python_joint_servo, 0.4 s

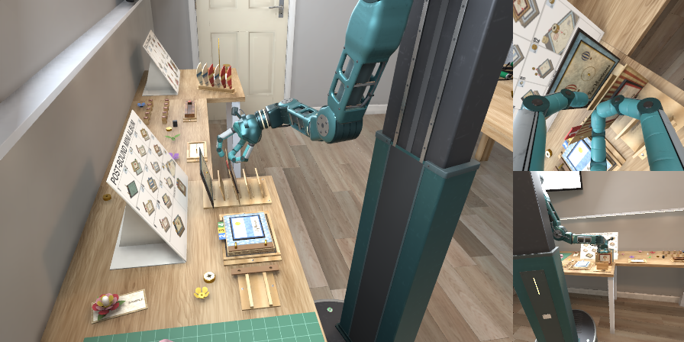R joints 92 10 73 75 -74 84, 245 -408 124, 53 -20 -83, -81 19 -56, 9, tips 0 -25 146, 6 3 136, -6 3 136. Torso joints 806. Base. Camera 607 582 709, -36 -78 -52, -91 42 1
arm.servo_j([1.610, 0.177, 1.269, 1.316, -1.296, 1.459])
arm.gripper.move(0.009)
arm.move_thumb(0.000, -0.025, 0.146)
arm.move_index(0.006, 0.003, 0.136)
arm.move_middle(-0.006, 0.003, 0.136)
torso.move(0.806)
base.move(0.000, 0.000, 0.000)

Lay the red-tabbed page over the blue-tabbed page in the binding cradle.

arm.servo_j([1.617, 0.192, 1.173, 1.339, -1.277, 1.372])
arm.gripper.move(0.007)
arm.move_index(-0.005, -0.002, 0.127)
arm.move_middle(0.005, -0.003, 0.127)
